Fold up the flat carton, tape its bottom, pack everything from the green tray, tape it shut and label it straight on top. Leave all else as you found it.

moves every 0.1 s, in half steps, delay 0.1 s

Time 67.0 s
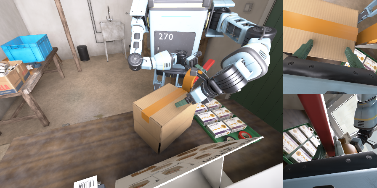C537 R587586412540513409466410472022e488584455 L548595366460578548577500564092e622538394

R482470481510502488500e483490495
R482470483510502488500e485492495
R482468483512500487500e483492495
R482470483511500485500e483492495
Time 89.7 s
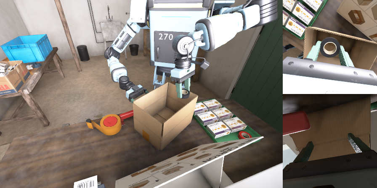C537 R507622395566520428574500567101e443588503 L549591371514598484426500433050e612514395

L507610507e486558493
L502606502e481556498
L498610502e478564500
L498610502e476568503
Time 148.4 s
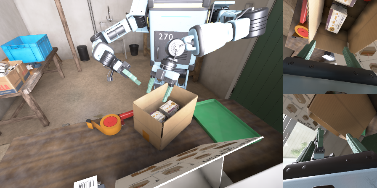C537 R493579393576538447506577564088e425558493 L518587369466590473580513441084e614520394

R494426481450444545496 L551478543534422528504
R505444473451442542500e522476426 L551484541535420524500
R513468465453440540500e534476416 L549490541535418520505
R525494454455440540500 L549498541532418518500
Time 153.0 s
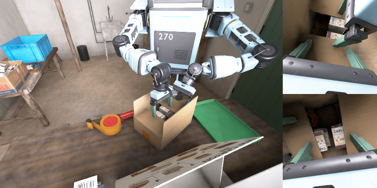C537 R526619375509599489425499434109e474555441 L543617385449573455434500575101e646558404

L539404531e542446498
L546408536500502498500e545444501
L533416522497518484500
L516426501495538466500
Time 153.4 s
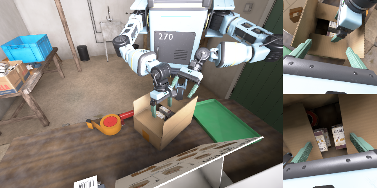C537 R526619375509599489425500434109e474555441 L551598391450575457438503578101e654546403

L505438476495550454500
L502452461495556446500
L510466447497558444500
L518476437502556447500
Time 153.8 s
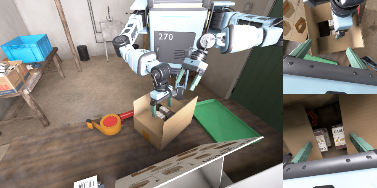C537 R526619375509599489425500434109e474555441 L552587383466589471478523595101e647527398

L529488431506554450500
L536496425509552455500
L536506427516552468500
L533516430522552479500
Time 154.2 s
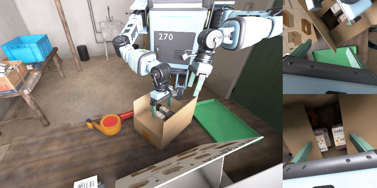C537 R526619375509599489425500434109e474555441 L559586368487598488523515596101e639522396

L522528438523556493500
L510538447524556505500
L498546460519552513500
L488548470515544515500
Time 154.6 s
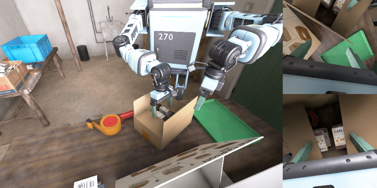C537 R526619375509599489425500434109e474555441 L561593357486598510559500581101e632530394

L485546475513536512500
L486540480510528510500
L492526489505518507500
hold
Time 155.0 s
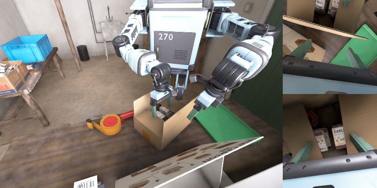C537 R526619375509599489425500434109e474555441 L558601353482596522575499566101e624537394

hold
L502500498
hold
L496500503
L479498518498502498500
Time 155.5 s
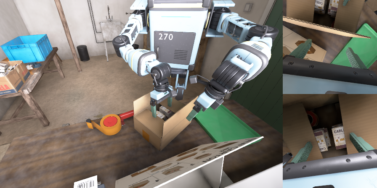C537 R526619376509599489425500434109e474555441 L558601353481596521575500566101e624537394

L462496534500502500500e492490500
L454502546505502505500
L455510550513502512500
L459526549517500515500
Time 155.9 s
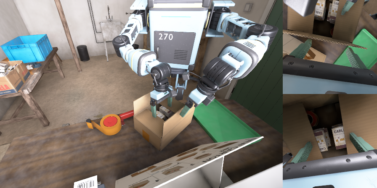C537 R526619376509599489425500434109e474555441 L551601360480595523576500565101e622538394

L457534549520500516500
L460546547519502515500
R505506503 L469554539519502515500
R503468505 L479562529520502516500
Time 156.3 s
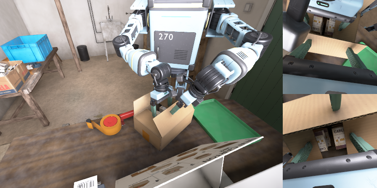C537 R526619376509599489425500434109e474555441 L543609369469589535575500566101e620547395

R502424508e479460496 L487562519519502515500e478548513
R495396505e475444495 L494544511512502510500e482528510
R491394508e477444496 L497522507
R480414520 L499514504500500500500
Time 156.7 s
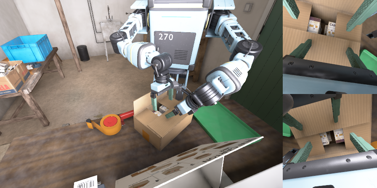C537 R526600377509599489425499434110e469545440 L540617372462581544576500565100e617553397

R467438537
R448466555
R436488570
R436506570
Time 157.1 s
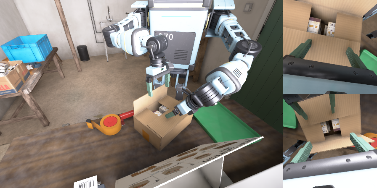C537 R518591387509599488425499434110e455542447 L540617372462581544576500565100e617553397

R447518560
R468542535502502500500
R488560513502504500500e491522514
R511542485
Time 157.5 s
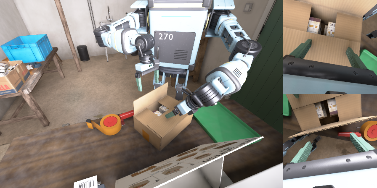C537 R509597397509599489424500435110e446546454 L540617372462581544576500565100e617553397

R529512464
R542504453497500496500
R543510451495500495500
R541520451493500493500
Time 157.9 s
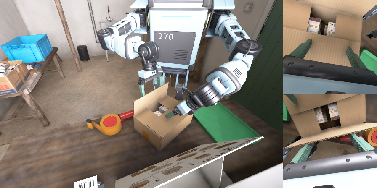C537 R515601390510599488424500435110e455547449 L540617372462581544576500565100e617553397

R541532451490500492500
R536546456488502492500
R529556464489502494500
R521562473491502494500
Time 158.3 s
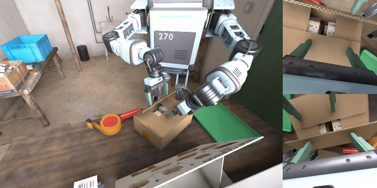C537 R522608381515597482424500435110e462553446 L540617372462581544576500565100e617553397

R515562483491502494500
R508542490493502495500
R503520495
hold
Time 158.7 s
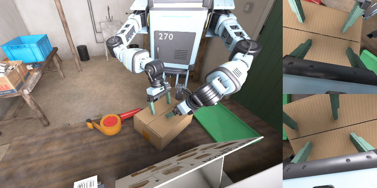C537 R525617378519596478424500435110e464557447 L540617372462581544576500565100e617553397

hold
R500466498e491478494 L499466504
R500424498e484456491 L499420504
R494396499498498500500 L502392502498494498500
R484400503497492505479 L505400507495486497496
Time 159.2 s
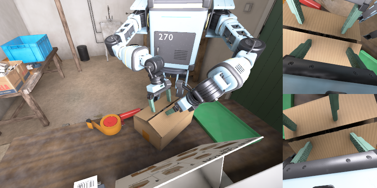C537 R525607378519596477424500435110e461550445 L540606372462582544576500566101e622546395

R457420509495470515500 L511430514489468494500
R434440515491448526460 L512456520484450493500e582454504
R412464528493434536500 L508478521486440501500e584464512
R396486539496430544478 L500490520488434511496e575478516
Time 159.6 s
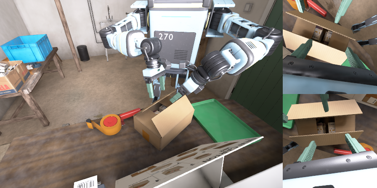C537 R514591380512596476446487417071e452540449 L542592376456586524554505584097e638536396

R392520540501434547500 L495498515493432518500e562490516
R396554533506438548500 L490502510498436521500e548506515
R412576520509444543500 L491504506500440522500e535520513
R430582506511452536500 L493506504502444522500
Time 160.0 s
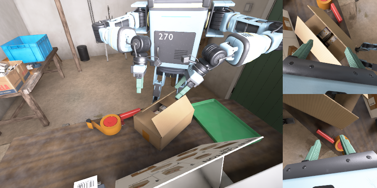C537 R490599388487597479502479402056e444538455 L541592379439579491503513599093e649537399

R448584496514458530500 L494506501506446521500
R460580492515462524500 L496508499508446521500
R465578489514464520500 L498508500507442517500
R469574488516466517500 L501508504507440515500
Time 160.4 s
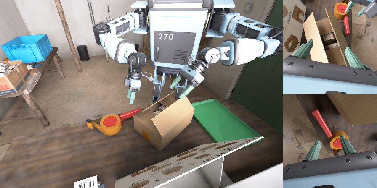C537 R481614387476595483531491405056e447543453 L540594379436572472467507594093e651546401

R480550492511476512500 L501506506506448511500
R491520498e513500491 L504504507507458505500
R498504498500500502500e505494497 L503502505504474501500
R500500500
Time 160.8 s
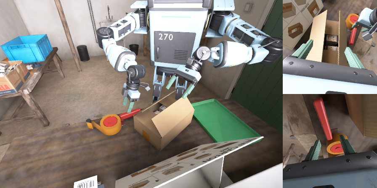C537 R477622385471594485544499410056e450545451 L540594381445570454436500577093e647553402

hold
L500500500
hold
hold
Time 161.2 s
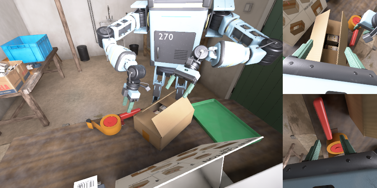C537 R477623386471594485543500410056e450545451 L541595381446570453435500576093e647553402

hold
R500502500 L498504500
hold
L500502502
hold
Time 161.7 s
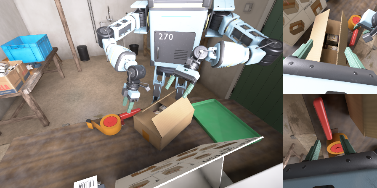C537 R477623386471594486543500410056e450545451 L540595381446570453435500576093e647553402

hold
R488534500500498500500
R478566500
R475576499
